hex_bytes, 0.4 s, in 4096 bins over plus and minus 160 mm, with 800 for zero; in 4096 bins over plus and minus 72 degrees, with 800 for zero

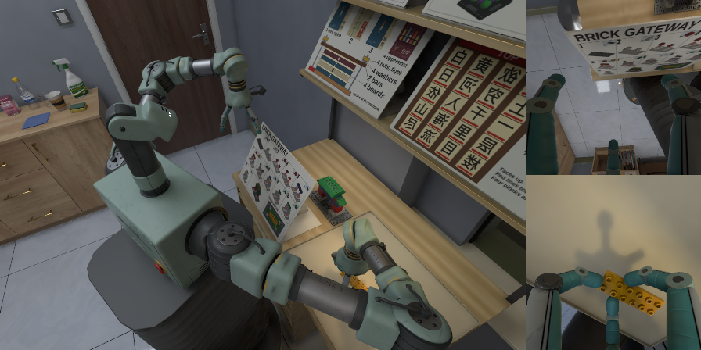R 204 883 418, 0 100 0, 58 0 -81, 34, tips 0 -24 132, 23 12 132, -22 11 132. L -124 607 911, 0 100 0, 76 0 -65, 142, tips 0 82 147, 71 -41 147, -71 -41 147. Base. Camera 944, -5 70 71, 100 8 0

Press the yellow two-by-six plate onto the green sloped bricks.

97C5016D58007F9CC4DDD8008008007F48148038058138018067FF803800800800000800800800800800800800800800800800800
